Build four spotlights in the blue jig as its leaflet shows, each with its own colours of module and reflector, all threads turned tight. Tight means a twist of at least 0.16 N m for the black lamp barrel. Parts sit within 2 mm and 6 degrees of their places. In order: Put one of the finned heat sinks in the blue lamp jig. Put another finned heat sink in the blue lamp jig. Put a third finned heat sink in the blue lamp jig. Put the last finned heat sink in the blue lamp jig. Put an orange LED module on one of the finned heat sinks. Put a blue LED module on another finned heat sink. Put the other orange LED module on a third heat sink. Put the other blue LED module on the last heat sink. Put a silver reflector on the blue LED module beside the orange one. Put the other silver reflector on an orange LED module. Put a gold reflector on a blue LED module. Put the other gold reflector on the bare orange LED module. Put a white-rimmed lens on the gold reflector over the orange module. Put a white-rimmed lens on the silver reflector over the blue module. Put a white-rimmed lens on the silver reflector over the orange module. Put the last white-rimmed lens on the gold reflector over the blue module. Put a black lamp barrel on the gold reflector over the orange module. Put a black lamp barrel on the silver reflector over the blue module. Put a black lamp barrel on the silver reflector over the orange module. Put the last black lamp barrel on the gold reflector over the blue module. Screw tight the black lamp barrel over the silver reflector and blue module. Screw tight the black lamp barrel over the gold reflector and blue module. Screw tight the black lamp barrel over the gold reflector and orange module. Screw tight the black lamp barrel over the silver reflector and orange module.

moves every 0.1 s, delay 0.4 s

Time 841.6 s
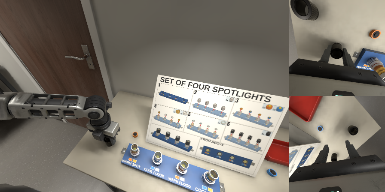C541 R616599261500600500552500415054e625529191 L462620312500600499595500468035e395547296

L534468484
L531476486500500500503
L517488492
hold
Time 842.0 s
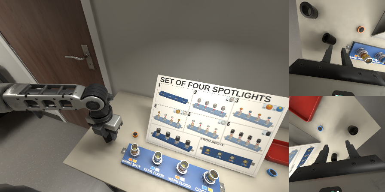C541 R616599261500600500552500415054e625529191 L468606310500600500595500468026e396544298

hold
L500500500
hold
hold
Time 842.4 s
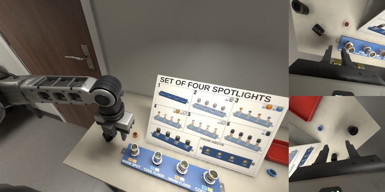C541 R616599261500600500552500415054e625529191 L478598305500600500595500468029e406544307

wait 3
L495501503497496501523
L490501507494491502500
L486502510491487502500
L484502511490485502500
L483502511489484502500
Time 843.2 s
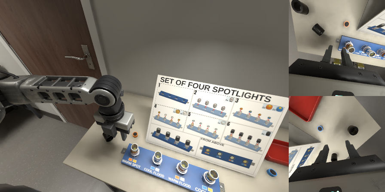C541 R616599261500600500552500415054e625529191 L478598305500600499595500468030e406544307

L484502511489484501500
L484502512489484500500
L484503512489484500500
L485503512489484499500
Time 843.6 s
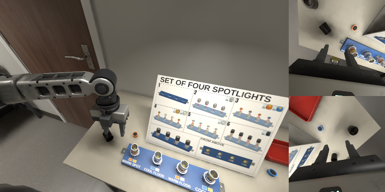C541 R616599261500600500552500415054e625529191 L472598309498599486599500487052e403543304

L486503512489484498500
L487503511489484498500
L487504511490484497500
L488505511490485496500
